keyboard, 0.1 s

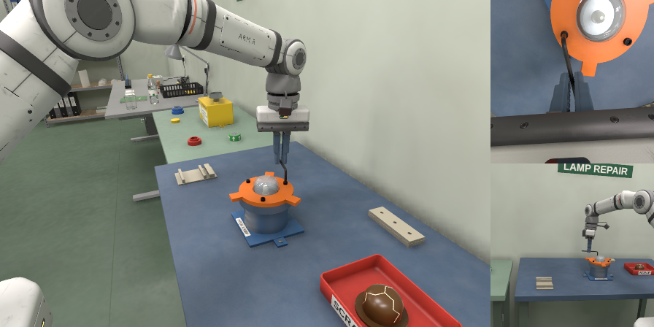R 71 283 626, -3 100 0, -100 -3 -3, 6. Camera 419, -2 42 91, 100 4 0

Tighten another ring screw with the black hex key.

> d2 e3 x6
